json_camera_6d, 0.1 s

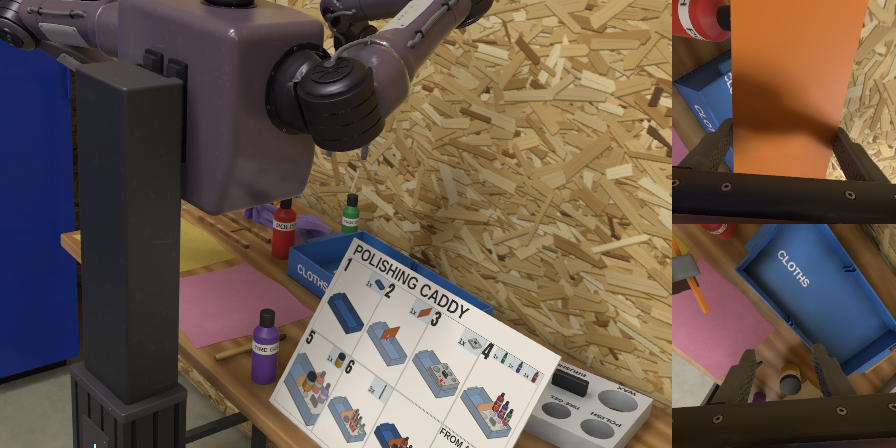R 21 -138 1684, -8 92 39, 100 9 1, 54. L -105 -92 1797, 81 46 37, 55 -81 -20, 93. Base. Camera 846, 8 -92 -39
{"right": {"position": [0.021, -0.138, 1.684], "rotation": [0.029, -0.389, 0.921, 0.996, 0.085, 0.005], "gripper": 0.054}, "left": {"position": [-0.105, -0.092, 1.797], "rotation": [-0.212, -0.365, 0.906, 0.553, -0.810, -0.197], "gripper": 0.093}, "base": [0.000, 0.000, 0.000]}

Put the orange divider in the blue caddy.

{"right": {"position": [0.018, -0.140, 1.691], "rotation": [0.026, -0.386, 0.922, 0.996, 0.086, 0.008], "gripper": 0.051}, "left": {"position": [-0.079, -0.078, 1.778], "rotation": [-0.156, -0.363, 0.919, 0.455, -0.852, -0.259], "gripper": 0.083}, "base": [0.000, 0.000, 0.000]}
